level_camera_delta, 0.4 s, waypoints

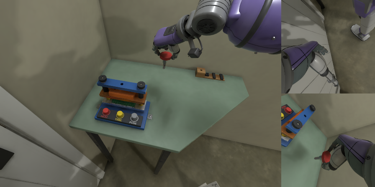R 95 284 432, 21 89 41, -89 0 45, 27, tips 15 17 124, 15 74 125, 6 44 66, -10 42 59. L -299 904 -264, -4 76 -64, 23 -62 -75, 96, tips 15 12 123, 21 -106 124, 4 -106 125, -13 -107 122. Base. Head -12 50. Camera 1308, 0 77 64, 100 0 0

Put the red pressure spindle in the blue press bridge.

R413481453500489501484t501514498i502486497m500501497r500501497 L500500500 B500500500
